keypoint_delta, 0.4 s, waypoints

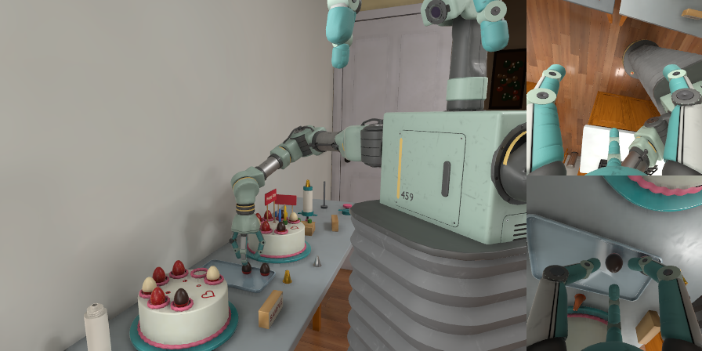R -62 462 1054, 0 100 0, 80 0 -60, 47, tips 0 -31 146, 27 16 147, -27 16 147. L 110 -60 316, 0 100 0, -30 0 95, 142, tips 0 82 147, 71 -41 147, -71 -41 147. Base. Camera 522, 0 18 98, 100 2 0

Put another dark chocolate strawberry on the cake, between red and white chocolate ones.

R499530498512499493490499510t500506500i492495500m506497500 L499500500 B500500500
